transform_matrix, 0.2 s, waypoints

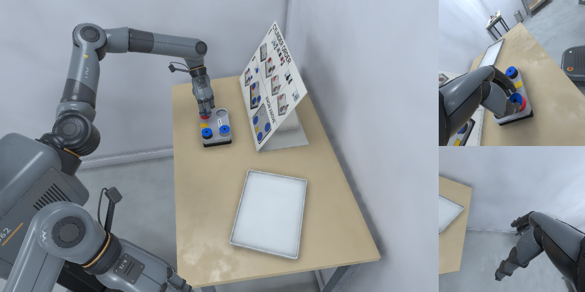R 505 -3 309, 0 0 -100, 100 0 0, 96, tips 17 -13 122, 29 106 123, 6 107 125, -18 107 121. L 217 635 69, 0 0 -100, -71 71 0, 25, tips 17 -26 123, 25 -67 124, 6 -67 124, -13 -40 66. Base. Camera 725 -72 915, -34 53 -78, 89 45 -9
right matrix: 0.001 1.000 0.000 0.505 1.000 -0.001 0.001 -0.003 0.001 0.000 -1.000 0.309; gripper: 0.096; thumb: 0.017 -0.013 0.122; index: 0.029 0.106 0.123; middle: 0.006 0.107 0.125; ring: -0.018 0.107 0.121
left matrix: -0.705 -0.709 0.000 0.217 -0.709 0.705 0.001 0.635 -0.001 0.001 -1.000 0.069; gripper: 0.025; thumb: 0.017 -0.026 0.123; index: 0.025 -0.067 0.124; middle: 0.006 -0.067 0.124; ring: -0.013 -0.040 0.066
base: 0.000 0.000 0.000

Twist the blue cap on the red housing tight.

left matrix: -0.705 -0.709 0.001 0.216 -0.709 0.705 -0.001 0.636 0.000 -0.001 -1.000 0.069; gripper: 0.038; thumb: 0.017 -0.019 0.123; index: 0.026 -0.074 0.124; middle: 0.006 -0.074 0.124; ring: -0.013 -0.040 0.067
